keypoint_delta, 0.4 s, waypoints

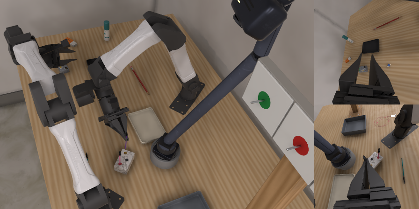R -15 889 609, 42 59 -69, -86 1 -51, 2. L -221 824 900, 56 55 62, 19 64 -74, 26. Camera 999, 7 76 64, 100 -9 0

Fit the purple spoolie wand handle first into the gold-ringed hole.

R500503496497494493505494498 L500500500499497503501503497
